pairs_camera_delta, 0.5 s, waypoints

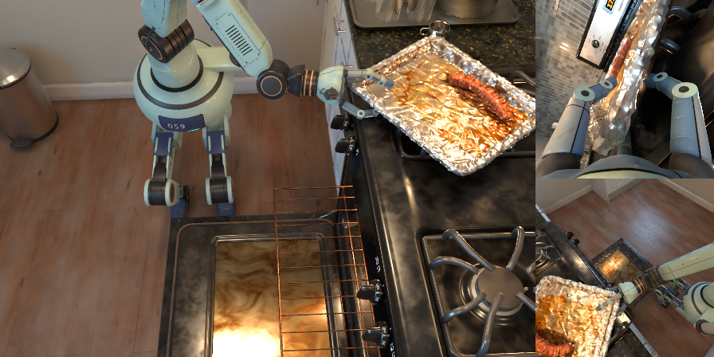R 262 -197 1122, 98 13 -12, 1 60 80, 48, tips 0 -21 152, 31 18 146, -34 19 144. Camera 1467, -2 -60 -80

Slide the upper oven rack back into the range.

position x=+0 y=+1 z=+1 rotation rx=+0.1 ry=-0.6 rz=+0.4 grip=+9 thumb thumb_x=+0 thumb_y=-25 thumb_z=-3 index index_x=-1 index_y=-1 index_z=+1 middle middle_x=+6 middle_y=-3 middle_z=+3
